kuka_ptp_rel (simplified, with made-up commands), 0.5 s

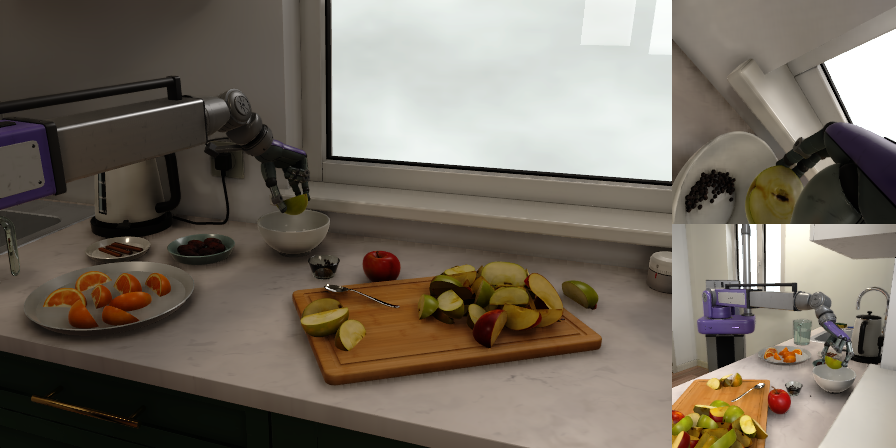R joints -41 91 267 -21 -53 -3, 741 520 111, 26 -28 -92, 73 68 0, 61, tips 15 7 123, 24 84 123, 6 83 123, -8 28 65, -17 31 57. Torso joints 695. Camera 446 -675 470, 29 90 -32, 95 -31 0

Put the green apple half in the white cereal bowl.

PTP_REL {A1 0.21, A2 -1.27, A3 1.9, A4 -1.33, A5 0.82, A6 2.14}
GRIP(46.7)
